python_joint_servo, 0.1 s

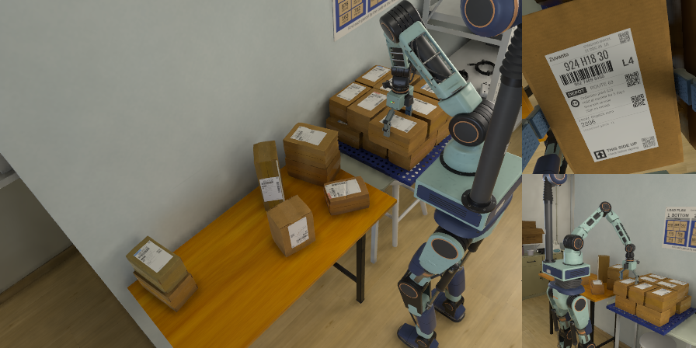R joints -2 44 -37 118 49 33 -70, 401 -211 905, 0 -2 -100, 0 -100 2, 138. Torso joints 449. Base. Camera -332 1011 2027, 60 -41 -68, -67 -72 -16
arm.servo_j([-0.030, 0.775, -0.648, 2.056, 0.848, 0.581, -1.217])
arm.gripper.move(0.138)
torso.move(0.449)
base.move(0.000, 0.000, 0.000)

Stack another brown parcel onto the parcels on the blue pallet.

arm.servo_j([-0.080, 0.764, -0.674, 2.078, 0.834, 0.551, -1.182])
